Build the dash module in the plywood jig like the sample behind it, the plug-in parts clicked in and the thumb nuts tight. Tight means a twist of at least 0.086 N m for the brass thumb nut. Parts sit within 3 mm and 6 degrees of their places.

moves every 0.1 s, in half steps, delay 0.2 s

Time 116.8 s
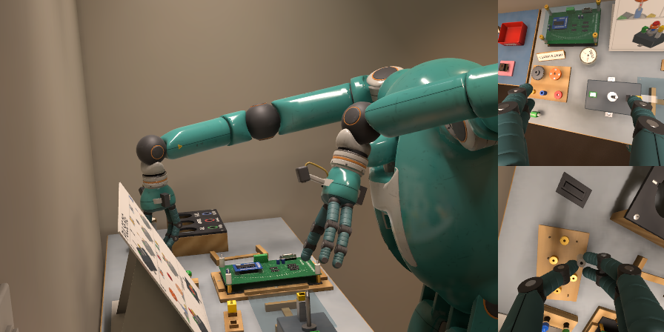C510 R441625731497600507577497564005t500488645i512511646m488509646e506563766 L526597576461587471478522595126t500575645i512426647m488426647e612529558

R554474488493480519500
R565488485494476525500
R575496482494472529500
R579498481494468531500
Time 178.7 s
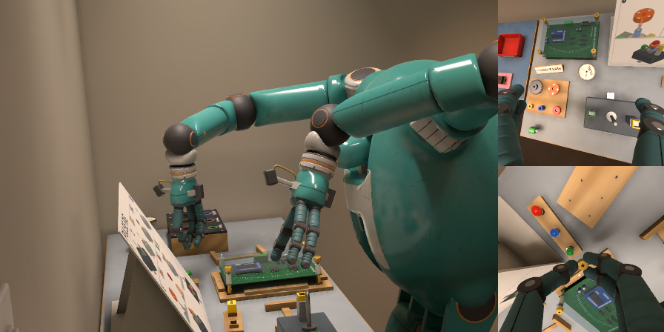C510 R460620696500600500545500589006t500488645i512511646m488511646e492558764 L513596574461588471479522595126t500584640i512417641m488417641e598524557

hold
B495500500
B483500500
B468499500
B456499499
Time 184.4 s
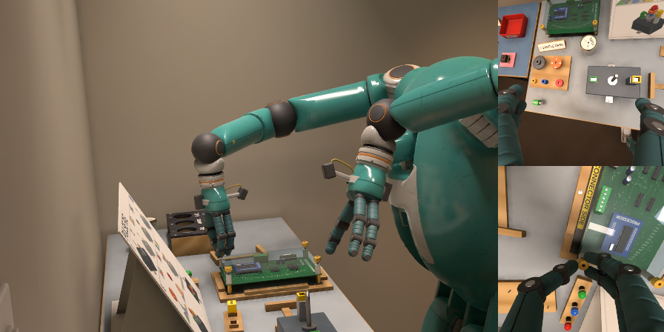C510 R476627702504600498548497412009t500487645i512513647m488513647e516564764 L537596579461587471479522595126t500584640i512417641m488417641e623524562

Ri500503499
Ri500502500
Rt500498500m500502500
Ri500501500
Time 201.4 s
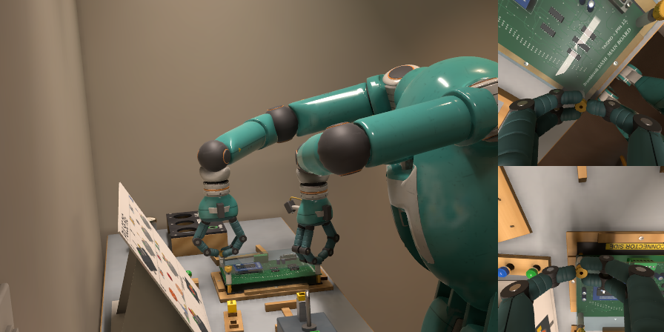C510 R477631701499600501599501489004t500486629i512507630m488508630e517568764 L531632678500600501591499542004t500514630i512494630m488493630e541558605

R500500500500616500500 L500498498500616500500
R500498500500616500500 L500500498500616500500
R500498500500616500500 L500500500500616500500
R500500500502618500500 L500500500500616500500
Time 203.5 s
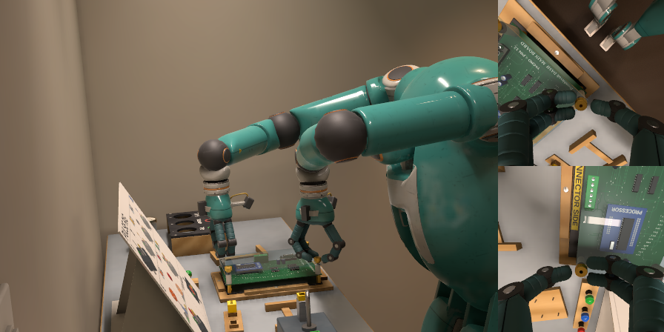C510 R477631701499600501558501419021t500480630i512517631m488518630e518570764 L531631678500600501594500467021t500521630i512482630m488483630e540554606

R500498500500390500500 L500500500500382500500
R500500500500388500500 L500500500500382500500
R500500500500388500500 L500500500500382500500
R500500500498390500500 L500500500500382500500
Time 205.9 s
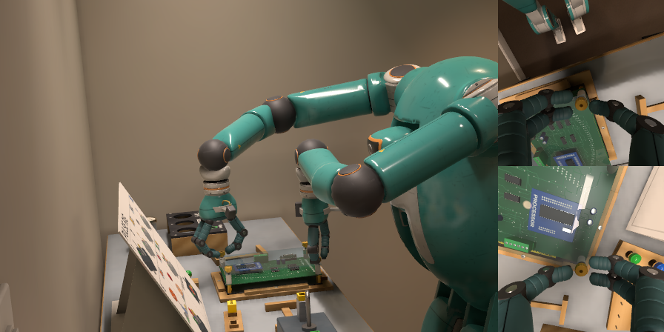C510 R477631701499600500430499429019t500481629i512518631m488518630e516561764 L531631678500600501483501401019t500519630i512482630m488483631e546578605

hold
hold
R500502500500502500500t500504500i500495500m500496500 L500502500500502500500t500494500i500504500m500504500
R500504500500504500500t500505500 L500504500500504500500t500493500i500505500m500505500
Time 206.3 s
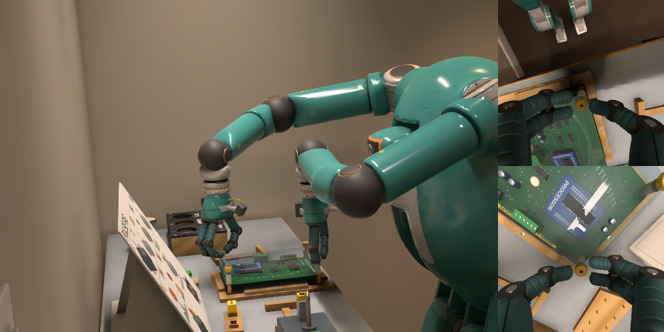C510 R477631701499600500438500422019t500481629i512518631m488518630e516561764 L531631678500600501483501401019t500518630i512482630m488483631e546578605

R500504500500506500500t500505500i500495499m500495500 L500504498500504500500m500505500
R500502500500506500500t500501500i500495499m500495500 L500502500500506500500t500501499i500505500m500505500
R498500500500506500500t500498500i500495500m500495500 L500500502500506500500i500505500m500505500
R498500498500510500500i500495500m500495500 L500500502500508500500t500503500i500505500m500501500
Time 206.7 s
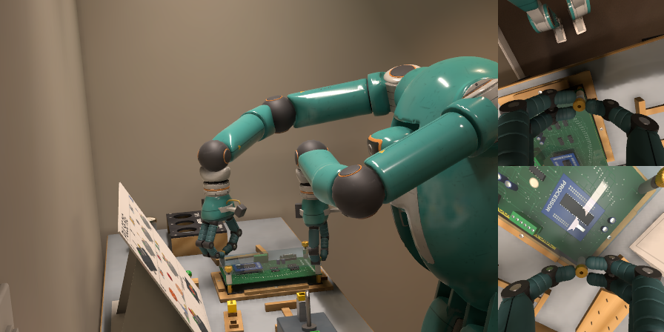C510 R477631701499600500435500424011t500485630i512513630m488513630e516561764 L531632678500600501480501402009t500513630i512487630m488487631e547578604

R500500498500526500500i500498500m500495500 L500500500500526500500i500505500m500499500
R500500500500546500500i500501500m500495500 L500502498500548500500t500499500i500500499m500501500
R500502502500578500500t500503499i500499499m500500499 L500502498500578500500t500497499i500501499m500503499
R500502502500604500500t500505498i500497499m500499499 L500500500500602502500t500496498i500502498m500505498
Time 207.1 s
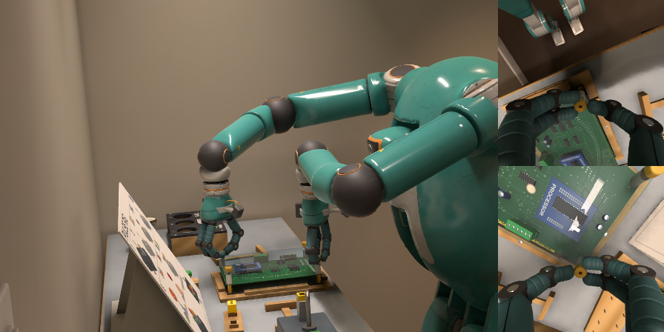C510 R477631701499600500422499438009t500483630i512509631m488509631e516561764 L532632678500600501461501408010t500516630i512491631m488488631e546577605

R502500500500614500500t500507497i500495498m500497498 L500500500500612502500i500502499
R500500500502616500500t500507496i500495497m500495497 L500500500500614500500t500497498i500503498
R500500500502616500500t500506497 L500500500500616500500t500496498
R500500500500618502500t500507497i500494498m500495497 L500498498500616500500i500503498m500503498
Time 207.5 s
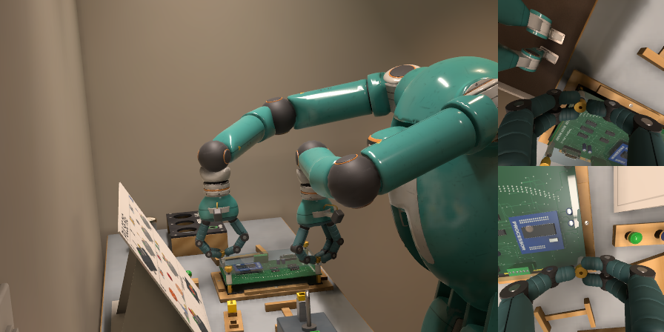C510 R477632701499600500401499513005t500486629i512508630m488508630e516562764 L531632678500600501407500462007t500514629i512491630m488491630e544572604

R500498500500618502500 L500498498500616500500t500495497
R498498500500616500500 L500500500500616500500t500494497i500504499m500504498
R498500500500616500500 L500500500500616500500
R500500500500618500500 L502498500500616502500t500493497i500505499m500505498
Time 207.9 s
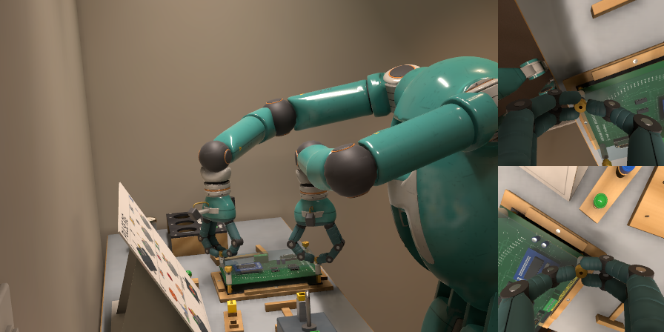C510 R477632701499600501445499583004t500486629i512507630m488508630e516563764 L531632678500600501411500545006t500514629i512492629m488491630e543567604

R500500500500618500500 L502498498500616502500i500505498m500505498
R500500500500616500500 L500500498500616500500
R500500500500616500500e502514500 L500500498500616500500
R500500500500618500500 L500500498500616500500
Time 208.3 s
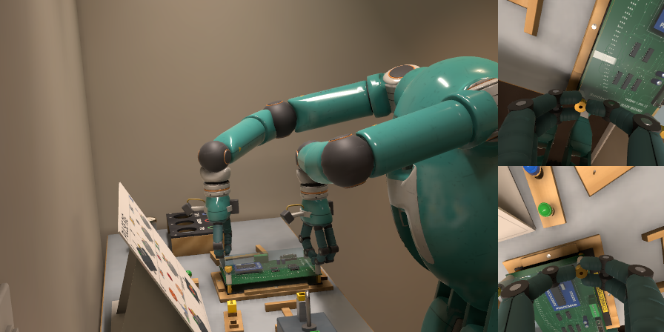C510 R477632701498600500538500593004t500486629i512507630m488508630e516564764 L531632678500600501486499599005t500514629i512493630m488492630e542563605

R500500500500618500500 L500500498500616500500e495474503
R500500500500616500500 L500500498500616500500
R500500500500616500500 L500498498500616502500
R500500500500618500500 L500500498500616502500
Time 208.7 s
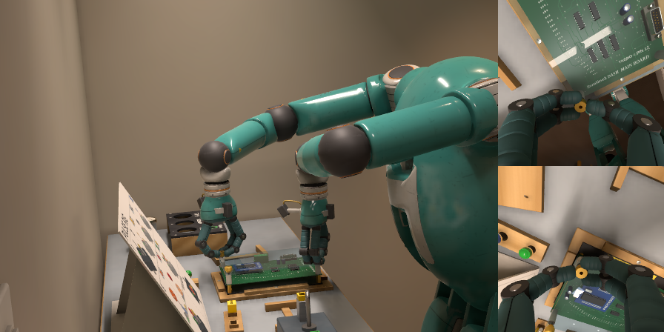C510 R477632701499600500595501532004t500486629i512507631m488508630e517567764 L532632678500600501565499576005t500514629i512493630m488492630e541558605

R500500500500618500500 L498500498500616500500
R500500500500616500500 L498500498500616500500
R500500500500616500500 L498498498500616500500
R500500500500618500500 L498498498500616502500
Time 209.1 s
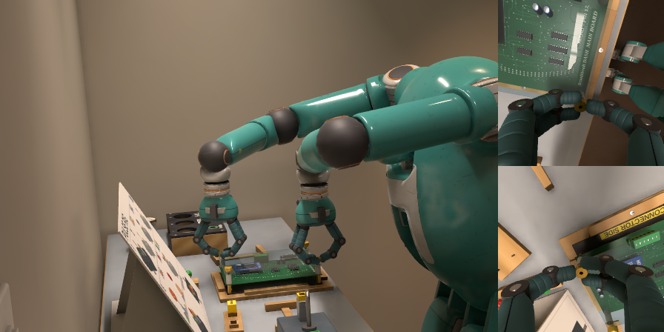C510 R477632701499600500586501449004t500486629i512507631m488508630e517569764 L532632678500600501600500500004t500514629i512493630m488492630e541555606

R500500498500618500500 L498500500500616502500
R500500498500616500500 L498500500500616500500
R500500498500616500500e505520497 L498498500498616500500
R500500500500610500500 L498498500500608500500
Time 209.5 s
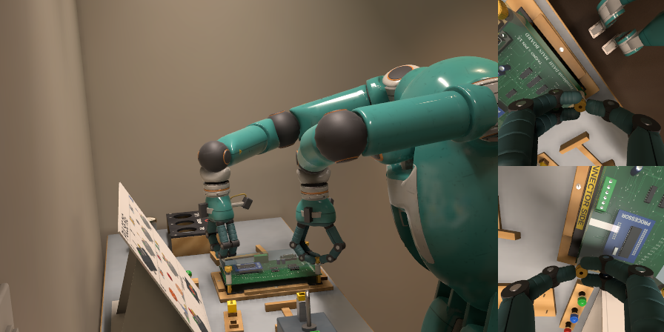C510 R477632701499600500517501401004t500486629i512507631m488508630e518571764 L532632678500600501566501425004t500513629i512493630m488492630e540552607

R500500500500570500500 L498500500500568500500
L498498500500526500500
R500500500500504500500t500505497i500495497m500496499
Ri500496497m500497499
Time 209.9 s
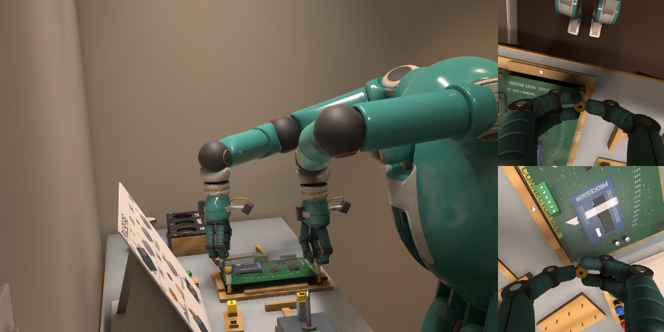C510 R477632701499600500475500403004t500486629i512507631m488508630e519574763 L532632678500600501530501405004t500513629i512493630m488492630e540551607

L500500500
Rt500503498i500497498m500498499 Lt500495497i500503498m500504498
R500498500500498500500t500501500i500499500m500499500 L500498500500498500500t500498499i500501499m500501499
R500496500500494500500t500499500i500501500m500501500 L500496500500494500500t500501500i500499500m500499500
R500496500500482500500t500498500i500502500m500502500 L498496500500482500500t500502500i500498500m500498500
R500498500500468500500t500497499i500503499m500503499 L498496500500466500500t500503500i500497500m500497500
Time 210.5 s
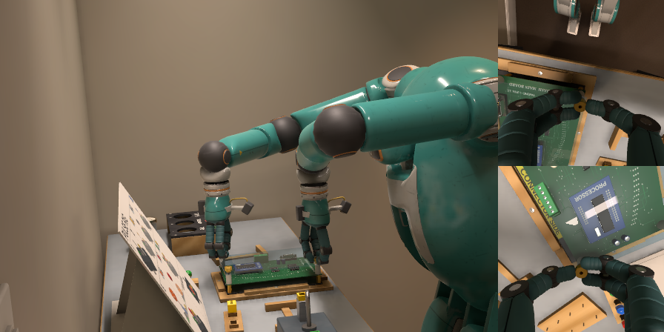C510 R477631701499600500476500403006t500485630i512508631m488508631e519574764 L532632678500600501531501405006t500514629i512492630m488491631e540550607

R500498500500436500500t500496499i500504499m500504499 L500498500500434500500t500504499i500496499m500496499e500500498
R500500500500406500500t500495500i500509500m500509500 L500500500500402500500t500506499i500492499m500493499
R500500500500394500500t500498500i500507500m500507500 L500500500502386500500t500502500i500491500m500494500
R500500500500390500500t500500501 L500500500502382500500i500494500
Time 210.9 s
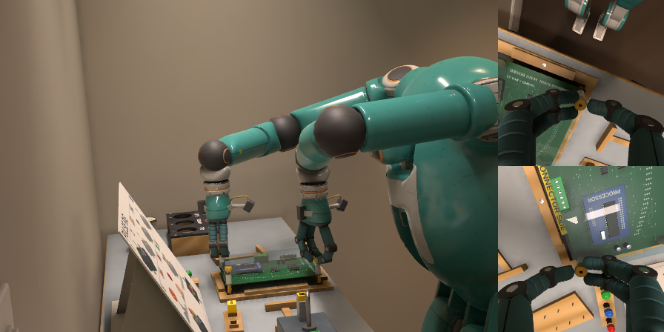C510 R477631701499600500512500401013t500482629i512512630m488512630e518572764 L531632678500600501563501422013t500518629i512488630m488488630e540551607

R500500498500388500500t500501500 L502500500500382500500i500498501
R500500500500388500500t500501500 L502500502500382498500
R500500500500390500500 L500502500500382498500e502510498
R500500500500390500500 L500500500500380500500
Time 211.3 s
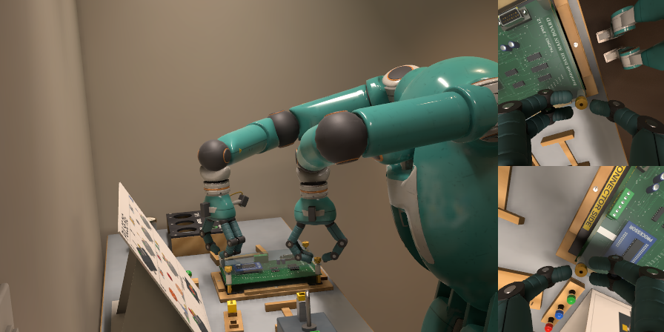C510 R477631701499600500586501449020t500481629i512518630m488518630e517569764 L532632678500600501600500509020t500519629i512482631m488483631e540555606

R498498500500390500500 L500500500500382500500
R500500500500390500500 L500500500500382500500
R500500500500390500500 L500500500500382500500
R500500500500388500500 L500500500500382500500
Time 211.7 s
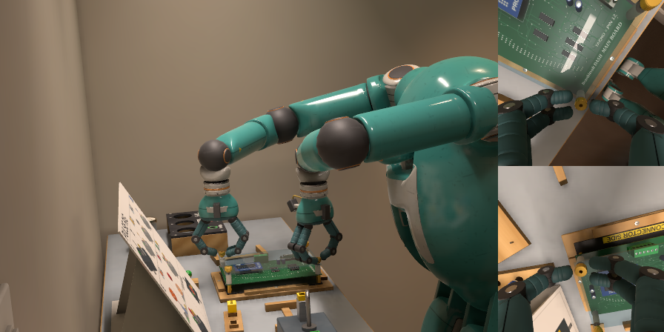C510 R477631701499600501599501517020t500481629i512518630m488518630e517567764 L532632678500600501566499575020t500519630i512482631m488483631e541558605

R500500500500388500500 L500500500500382500500
R500500500500390500500 L500500500500382500500
R500500500500390500500 L500500500500382500500e502514498
R500500500500388500500 L500500500500380500500
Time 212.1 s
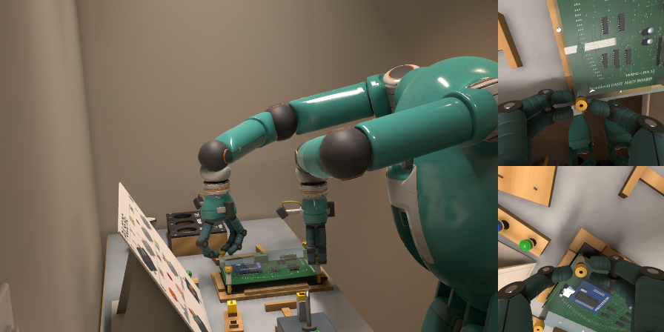C510 R477631701498600501555500584020t500481629i512518630m488518630e517565764 L531632678500600501485499599020t500519630i512482631m488483631e542562605

R500498500500388500500 L500500500500380500500
R500498500500390500500 L502500500500382500500
R500500500500390500500 L502500500500382500500
R500500500500390500500 L500500500500382500500
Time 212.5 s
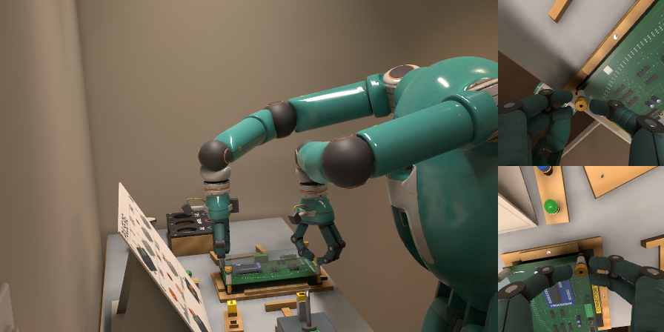C510 R477631701498600501467499594020t500481629i512518630m488518630e516564764 L531632678500600501409500542020t500519630i512482631m488483631e543566604

R500500500500388498500 L500500500500382500500e506518501
R500500500500388498500 L500500502500382500500
R500500500500390500500 L500500500500382500500
R500502500500390500500 L500502500500382500500
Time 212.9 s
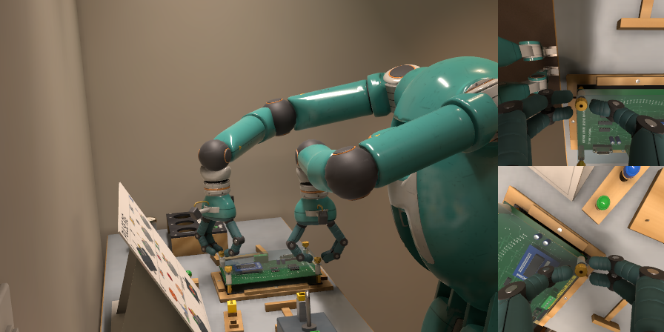C510 R477631701499600501413499549020t500481629i512518630m488518630e516562764 L532632678500600501405500468020t500519630i512482631m488483631e544570604

R498500500500388500500 L500500500500382500500
R498498500500388500500 L500500500500390500500
R500500500500390500500 L500500500500430500500
R500500500500398500500 L500500500500474500500
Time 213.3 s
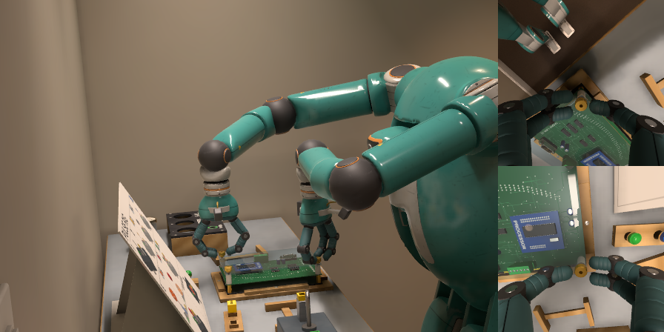C510 R477631701498600501405499470020t500481629i512518630m488518630e516561763 L532632678500600501463501407020t500519630i512482631m488483631e546577605

R500500500500434500500 L500500500
L500500500500500500500
hold
hold
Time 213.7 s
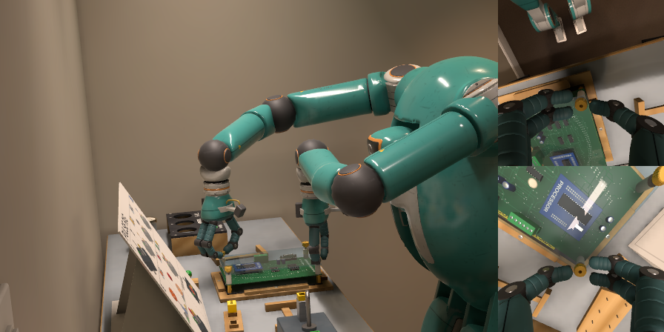C510 R477631701498600500438499422020t500481629i512518630m488518630e516560764 L532632678500600501483501401020t500519630i512482631m488483631e546577605

R502502502500502498500t500505500i500495500m500495500 L500502500500502500500t500494500i500505500m500505500
R502502502500504498500 L500502500500504500500
R502502500500506500500 L500502500500506500500i500505500m500505500e498494498
R500500500500506500500t500503500i500495500m500495500 L500502500502506500500t500501500i500505500m500505500e498492498
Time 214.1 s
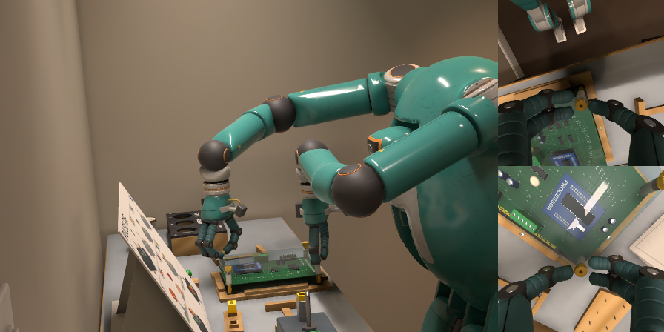C510 R477631701499600501437500423012t500485629i512514630m488514630e516561764 L531632678500600501481501402012t500515630i512486631m488486631e546577605

R500500500500506500500t500498500i500495500m500495500 L500500500502506500500i500505500m500505500
R500500498500508500500i500495500m500495500 L500500500500508500500i500505500m500505500
R500500498500526500500i500495500m500500501 L498500500498524500500i500505500m500500499
R500502500500548500500t500502499i500500499m500499499 L500500500500548500500i500506500
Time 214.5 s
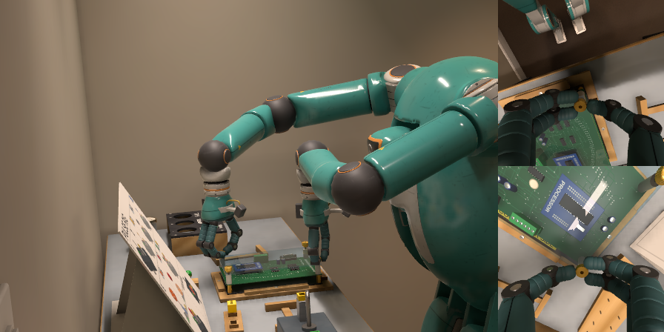C510 R477631701499600500433500426009t500484630i512510631m488510631e516561764 L531632678500600501477501403009t500516630i512490631m488490631e546576604

R500502502500578500500t500505498i500499498m500498498 L500500500500578500500t500497499i500501499m500502499
R500502502500602500500 L500502498500602500500t500495497i500503497m500504498
R500500500500614500500 L498502500500612502500m500505499
R500500500500616500500i500499500 L498500500500616502500t500495497i500503497m500504498
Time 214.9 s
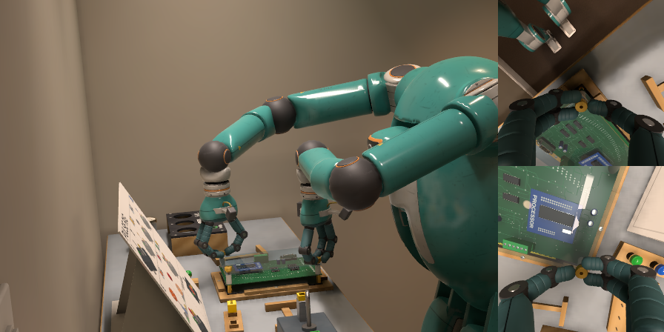C510 R477632701499600500405499470007t500485629i512509629m488510630e516562764 L532632678500600501431501428007t500515629i512492631m488491630e545573604

R500500500500616500500t500504498i500498499m500497498 L500500500500616500500t500495498i500503498m500504498
R500500502502618500500m500496498 L500500500500616500500i500504498m500505498
R500500502502618500500t500505498i500497499 L500500500500616500500t500494497
R500500500500616500500t500506497m500495498 L500498500500616500500m500505498
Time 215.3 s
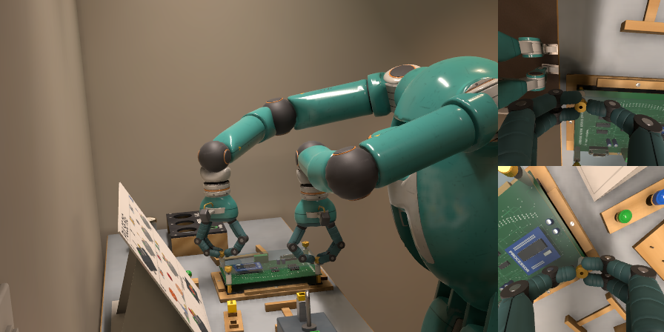C510 R477632701499600500415499553006t500486629i512508629m488510630e516562764 L531632678500600501400500505005t500514629i512493630m488492630e544568604

R500500500500616500500i500497499 L500500500498616500500t500493497i500505498m500506498
R500500500500618500500t500507497i500496499m500494498 L500500500500616502500m500506497
R500500500500618500500i500495498 L500500500500616502500
R500500500502616500500 L500498500500616500500
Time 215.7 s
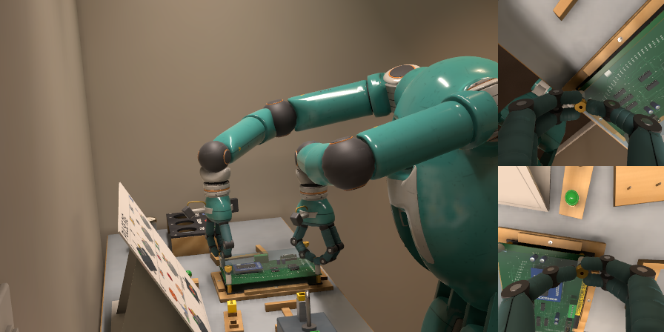C510 R477632701499600500496500600005t500487629i512508630m488509630e516564764 L531632678500600501447499584004t500514629i512493630m488492630e543564604

R502500500502616500500e502514500 L500500500500616500500e493474503
R502500500500618500500 L500500498500616500500
R502500500500618500500 L500500498500616502500
R502500500500616500500 L500500498500616502500
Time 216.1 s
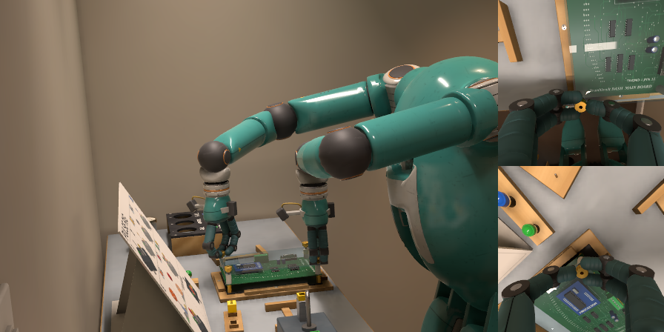C510 R477632701499600500573500568004t500487629i512507630m488509630e517566764 L531632678500600501529499596004t500514629i512493630m488492630e541559605

R502500498500616500500 L500500498500616500500
R502500498500616500500 L500498498498616500500
R502500498502616500500 L500500498498616500500
R502500498502616500500 L500500498500616500500
